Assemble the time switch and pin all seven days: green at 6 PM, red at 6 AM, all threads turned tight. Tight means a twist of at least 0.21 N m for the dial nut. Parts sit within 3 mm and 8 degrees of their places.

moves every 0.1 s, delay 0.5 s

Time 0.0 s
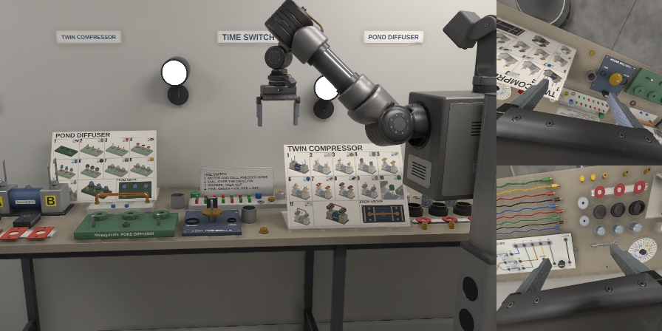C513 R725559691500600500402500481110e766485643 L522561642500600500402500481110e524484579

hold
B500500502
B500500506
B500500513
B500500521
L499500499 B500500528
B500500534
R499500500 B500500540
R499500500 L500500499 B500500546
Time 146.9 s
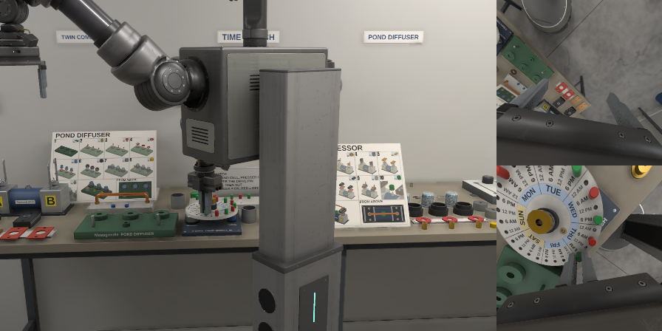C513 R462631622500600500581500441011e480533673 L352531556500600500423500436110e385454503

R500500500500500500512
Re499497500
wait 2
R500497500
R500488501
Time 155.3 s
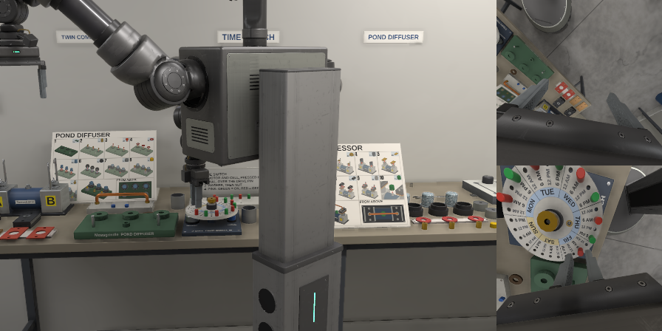C513 R454622629500600500551500414023e483524677 L351531556500600500423500436110e385454503

R495512555500487500500
R495513554500487500500
R495512556501488501500
R495514557501488501500
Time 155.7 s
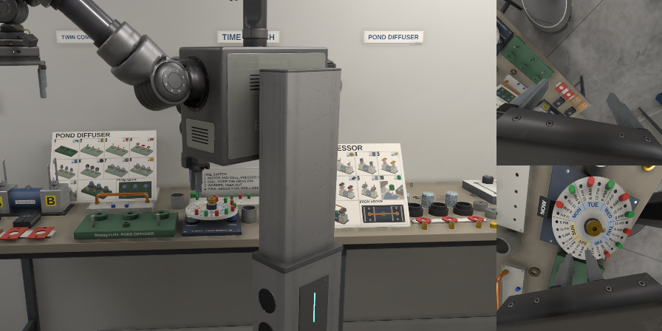C513 R452619650500600500563500422023e493520686 L352531556500600500423500436110e385454503

R495516556500488501500
R495520552500487500500e494511495
R495523547501487500500e490517492
R496527533501487500500e491527491
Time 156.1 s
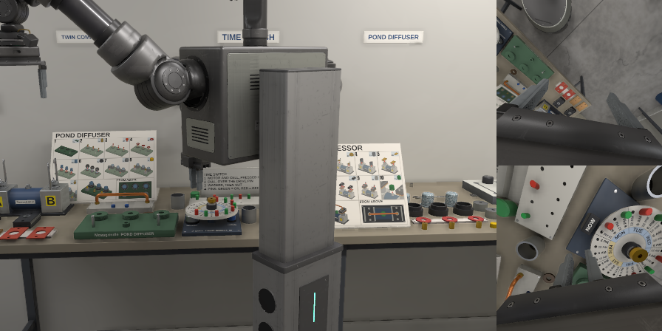C513 R450623670501600499574499433023e498522689 L352531556500600500423500436110e385454503

R498528519501488500500e494529491
R500524507501490500500
R500516502501493501500
R500508499
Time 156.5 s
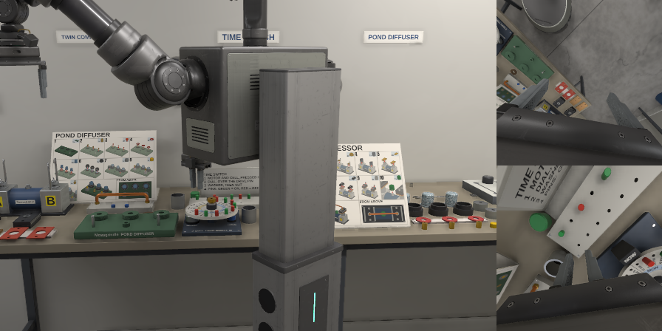C513 R448631695500600499586499449023e497527688 L352531557500600500423500436110e385454503

R500503499500499500500
hold
hold
hold
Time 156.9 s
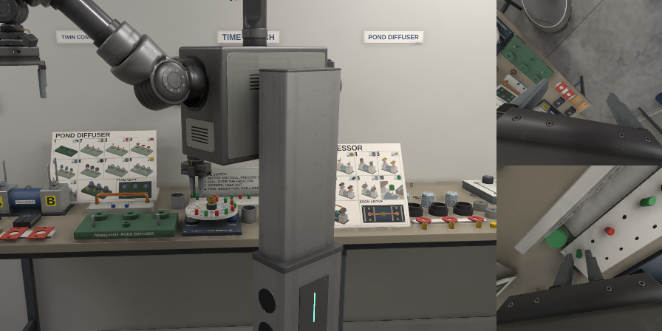C513 R447640702500600500592499462023e495535686 L351531556500600500423500436110e384454503

R500499499500500500477
hold
R500500500
hold
